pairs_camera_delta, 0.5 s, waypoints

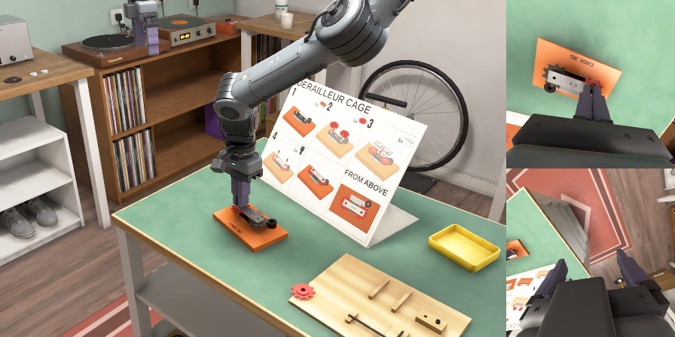R -293 -338 1351, 0 87 49, -51 -42 75, 94. L -29 74 1171, -1 88 48, -73 -33 59, 6. Base. Camera 1539, 0 -87 -49

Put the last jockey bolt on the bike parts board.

R: position x=+0 y=+0 z=+0 | L: position x=+0 y=+0 z=+1 rotation rx=+0.5 ry=-59.0 rz=-32.6 grip=-6 | base forward=+0 left=+0 turn_left=+0.0
